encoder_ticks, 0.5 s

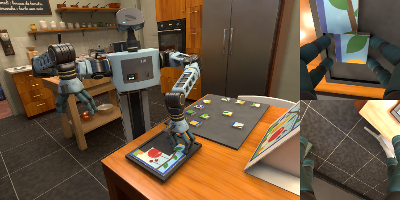R joints 125 69 -109 98 -75 102 144, 451 -362 260, -1 0 -100, 43 91 0, 112, tips 19 -66 131, 19 66 131, -19 66 131, -19 -66 131. L joints 91 6 -110 61 -87 72 -99, 568 28 38, 11 5 -99, -90 -42 -12, 52, tips 19 35 131, 19 -34 131, -19 -34 131, -19 34 131. Torso joints 638. Base. Camera 1146 -302 526, -88 31 -36, 36 93 -9
3472,2828,813,3165,1190,3214,3690,112,19,-66,131,19,66,131,-19,66,131,-19,-66,131,3082,2114,800,2744,1062,2865,917,52,19,35,131,19,-34,131,-19,-34,131,-19,34,131,638,0,0,2048

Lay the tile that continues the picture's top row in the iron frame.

3472,2828,813,3166,1190,3214,3691,112,19,-66,131,19,66,131,-19,66,131,-19,-66,131,3077,2096,798,2688,1055,2862,884,54,19,35,131,19,-35,131,-19,-36,131,-19,35,131,638,0,0,2048
